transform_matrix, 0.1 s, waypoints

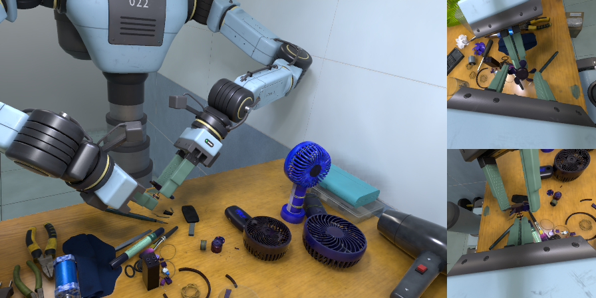R 450 -102 75, -12 70 -70, 99 17 0, 3. L 446 -70 97, 12 -70 -71, -91 20 -35, 53. Camera 885 -271 405, -73 54 -42, 55 83 12
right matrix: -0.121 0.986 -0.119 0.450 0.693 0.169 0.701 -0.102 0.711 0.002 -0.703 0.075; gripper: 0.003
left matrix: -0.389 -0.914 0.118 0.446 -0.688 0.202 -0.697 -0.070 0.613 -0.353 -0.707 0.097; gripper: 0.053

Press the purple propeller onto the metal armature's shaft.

right matrix: -0.119 0.986 -0.120 0.448 0.670 0.169 0.723 -0.094 0.733 0.006 -0.680 0.083; gripper: 0.000
left matrix: -0.389 -0.914 0.117 0.446 -0.687 0.203 -0.698 -0.077 0.614 -0.352 -0.707 0.091; gripper: 0.043
